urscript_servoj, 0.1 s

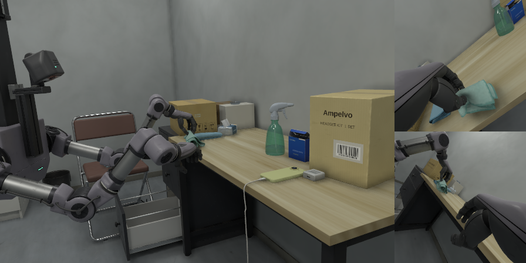R joints 60 -6 77 52 -88 -37, 689 -24 771, 23 49 -84, 35 76 54, 36, tips 15 22 124, 23 72 125, 5 72 125, -13 73 122, -34 73 109. L joints 64 5 83 -10 -97 10, 686 358 815, 24 9 -97, -91 -32 -25, 9, tips 15 -37 123, 22 -60 125, 5 -61 125, -12 -57 122, -30 -57 110. Torso joints 28. Base. Camera 769 -1096 1108, -3 98 -19, 100 2 -6
servoj([1.0471, -0.1130, 1.3526, 0.9096, -1.5371, -0.6433]) # right
rq_move(160) # right
set_thumb([0.015, 0.022, 0.124]) # right
set_index([0.023, 0.072, 0.125]) # right
set_middle([0.005, 0.072, 0.125]) # right
set_ring([-0.013, 0.073, 0.122]) # right
set_little([-0.034, 0.073, 0.109]) # right
servoj([1.1132, 0.0932, 1.4536, -0.1785, -1.6903, 0.1714]) # left
rq_move(232) # left
set_thumb([0.015, -0.037, 0.123]) # left
set_index([0.022, -0.060, 0.125]) # left
set_middle([0.005, -0.061, 0.125]) # left
set_ring([-0.012, -0.057, 0.122]) # left
set_little([-0.030, -0.057, 0.110]) # left
set_torso([0.028])
set_base([0.000, 0.000, 0.0000])

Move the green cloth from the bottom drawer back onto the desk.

set_thumb([0.015, 0.021, 0.124]) # right
set_middle([0.005, 0.073, 0.125]) # right
set_little([-0.033, 0.074, 0.109]) # right
servoj([1.0882, 0.0909, 1.4958, -0.1758, -1.7267, 0.1734]) # left
rq_move(254) # left
set_thumb([0.016, -0.047, 0.120]) # left
set_index([0.021, -0.054, 0.123]) # left
set_middle([0.005, -0.057, 0.123]) # left
set_ring([-0.012, -0.056, 0.122]) # left
set_base([0.000, 0.000, -0.0001])
